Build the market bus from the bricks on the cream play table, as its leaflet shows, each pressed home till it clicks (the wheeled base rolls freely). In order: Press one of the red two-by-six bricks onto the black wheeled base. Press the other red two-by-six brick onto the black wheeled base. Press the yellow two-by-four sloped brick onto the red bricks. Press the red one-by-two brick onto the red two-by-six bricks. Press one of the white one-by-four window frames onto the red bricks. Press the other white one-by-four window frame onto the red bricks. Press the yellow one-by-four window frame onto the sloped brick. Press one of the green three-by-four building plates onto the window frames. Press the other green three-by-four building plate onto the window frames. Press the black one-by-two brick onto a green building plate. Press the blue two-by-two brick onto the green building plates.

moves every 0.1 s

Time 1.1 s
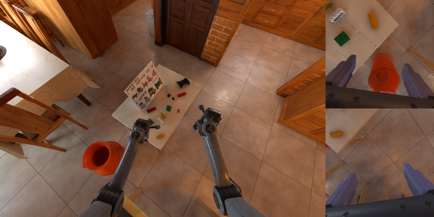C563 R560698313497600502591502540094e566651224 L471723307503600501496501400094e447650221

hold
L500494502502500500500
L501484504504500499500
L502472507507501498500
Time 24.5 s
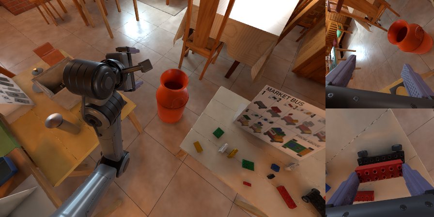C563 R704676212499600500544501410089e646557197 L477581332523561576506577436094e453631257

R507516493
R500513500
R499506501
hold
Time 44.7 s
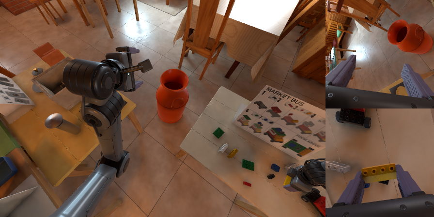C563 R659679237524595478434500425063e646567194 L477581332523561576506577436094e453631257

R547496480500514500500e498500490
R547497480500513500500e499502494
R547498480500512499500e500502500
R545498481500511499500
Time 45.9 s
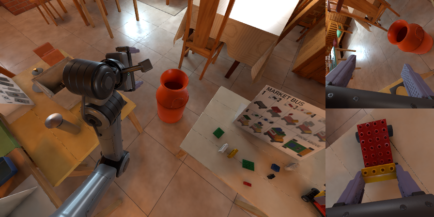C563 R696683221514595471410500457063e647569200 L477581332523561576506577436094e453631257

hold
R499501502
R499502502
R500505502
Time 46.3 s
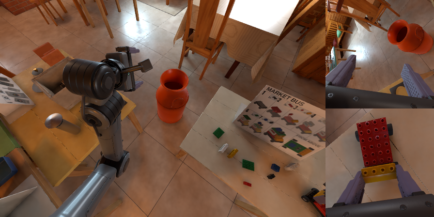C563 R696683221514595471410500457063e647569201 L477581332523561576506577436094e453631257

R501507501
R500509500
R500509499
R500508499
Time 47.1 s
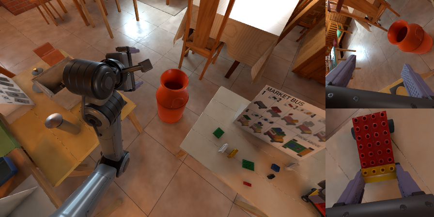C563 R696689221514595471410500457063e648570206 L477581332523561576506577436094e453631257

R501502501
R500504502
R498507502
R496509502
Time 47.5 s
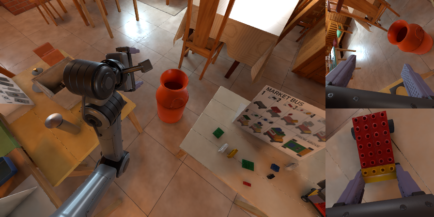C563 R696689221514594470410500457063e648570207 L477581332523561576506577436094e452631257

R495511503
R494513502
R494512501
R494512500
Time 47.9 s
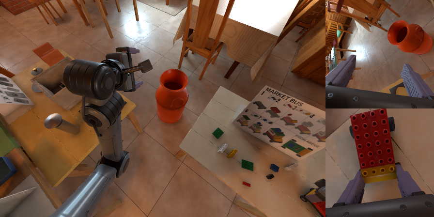C563 R695690221515594470410500457063e647570208 L477581332523561576506577436094e452631257

hold
hold
R494511500
R496507499
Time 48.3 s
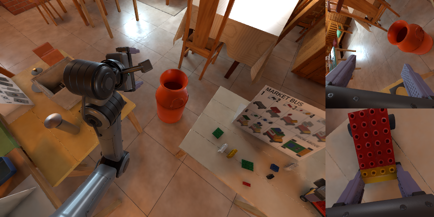C563 R695691222515594470410501457064e647571209 L477581332523561576506577436094e452631257

R500499498
R502496497500500501511
R503496497500500500500
R503497500
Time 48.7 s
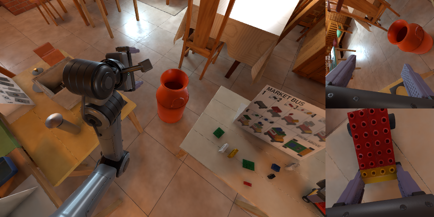C563 R696690221514595471410500457063e648570207 L477581332523561576506577436094e453631257

hold
hold
hold
hold
hold
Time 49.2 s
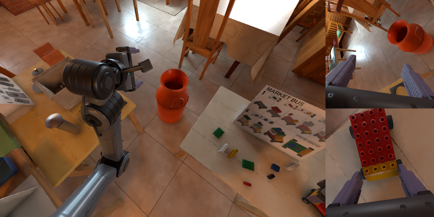C563 R696690221514595471410500457074e648570207 L477581332523561576506577436094e453631257

R500489500
R499479500500499500460
R495479500500496500460e499488483 Le501500500
R487485502500492500460e498488483
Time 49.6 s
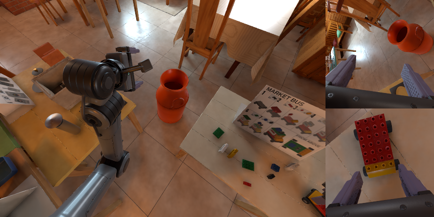C563 R695683221515595472411501454074e647567202 L477581332523561576506577436094e453631257

R472493504500490500500e497489479
R460499506500490500463e497492481
R453501506500489500500e497494484
R450502507500488501500e497494487
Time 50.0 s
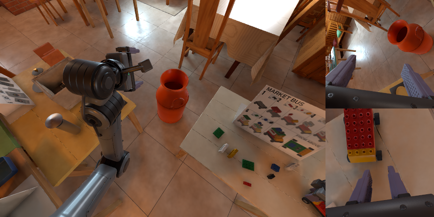C563 R679681223520595475420501440034e646563193 L477581332523561576506577436094e453631257

R450502507500487501500e498496492
R450502507500487500500e499498496
R450503507500487500500
R449503507500487501500
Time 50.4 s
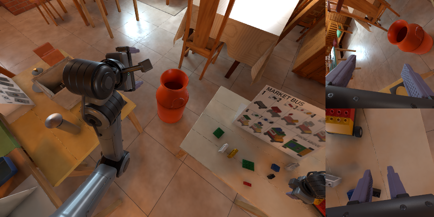C563 R657682226525595479434501425032e646561191 L477581332523561576506577436094e453631257

R449502507500487501500
R450502508500487501500
R450503508500487501500
R451503507499488500500
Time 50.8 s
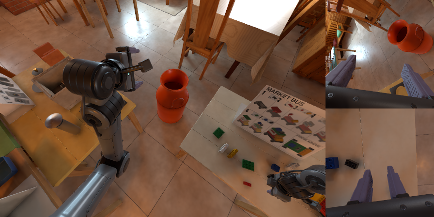C563 R634683230527595485450500413032e647564199 L477581332523561576506577436094e453631257

R455504506499489500500
R463506506500490500500
R478510503500492500500
R491513501500494501500
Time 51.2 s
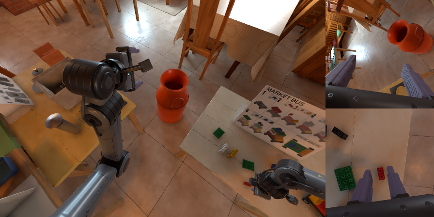C563 R618686232530595489464500407032e648571213 L477581332523561576506577436094e453631257

R498510500
R500504500500499500500
hold
hold
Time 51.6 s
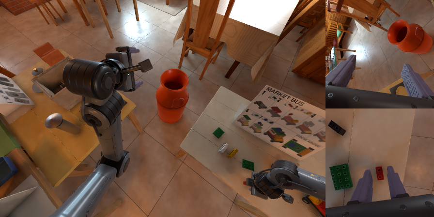C563 R617688232530595490467500406032e647572215 L477581332523561576506577436094e453631257

hold
R501510501500501500500
R501519502
R500518501
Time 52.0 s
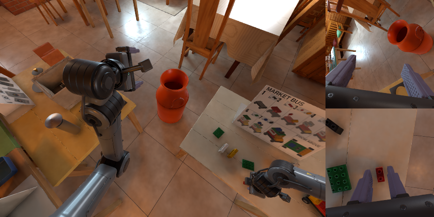C563 R617693232530595489466500406032e647574218 L477581332523561576506577436094e453631257

R500512500500500500468
R500507500
R500504500
R500501500
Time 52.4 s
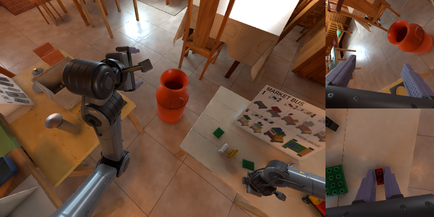C563 R617696232530595489466500406015e647576220 L477581332523561576506577436094e453631257

R500500500
hold
hold
R503491499500497500500
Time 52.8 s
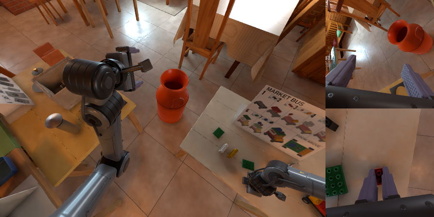C563 R617696232530595489466500406015e647576220 L477581332523561576506577436094e453631257

R508483497500494500500
R522484492500493500500
R536488486500493500500e501473449
R544490483500491500500
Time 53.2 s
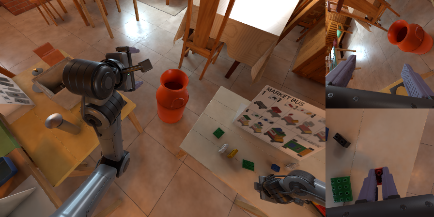C563 R629689228531595492477500403015e648567205 L477581332523561576506577436094e453631257

R545491482501489500500
R546490482501489500500
R547490482500489500500e488475463
R547490482500488500500e488478470
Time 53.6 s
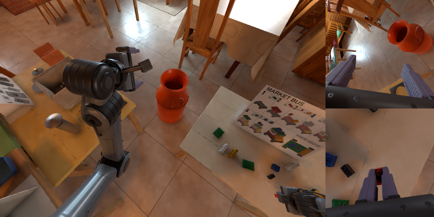C563 R650685220531595498494500400015e644555186 L477581332523561576506577436094e453631257

R547490482500488500500e489481477
R547490482500489500500e490484482
R547491482500489500500e492488487
R547491482500489500500e494490492
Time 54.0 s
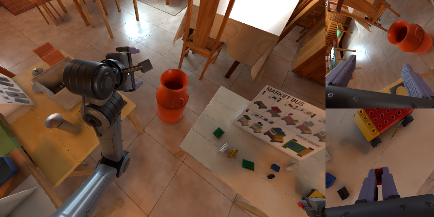C563 R672681212531595503512500401015e639548177 L477581332523561576506577436094e453631257

R546490482501489500500e496492496
R546490482501489500500e498496498
R547491482500489499500e500499500
R547491482500490499500e502503503
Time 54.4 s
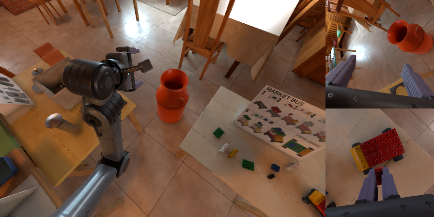C563 R693677204530595509528500404015e638546176 L477581332523561576506577436094e453631257

R545491483500490500500e504505506
R539495485500490500500e505508507
R530500488500491499500e506512507
R516509494500494499500e506515506
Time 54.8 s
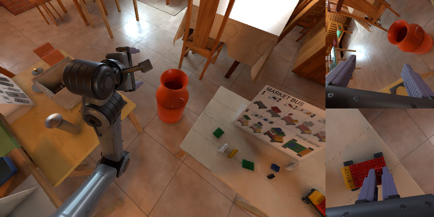C563 R708676198529595513542500409015e641549179 L477581332523561576506577436094e453631257

R505515498500497500500
R500512500
R499505501
hold
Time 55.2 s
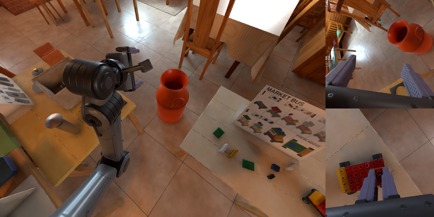C563 R709680198528595514543500410015e642553181 L477581332523561576506577436094e453631257

hold
hold
R501501498500497500500
R503503497500494500500
R503504498
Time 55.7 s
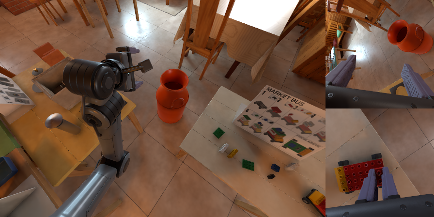C563 R709680197528595515547500412015e642554181 L477581332523561576506577436094e453631257

R501505500
R500506501
R500505500
R501502499
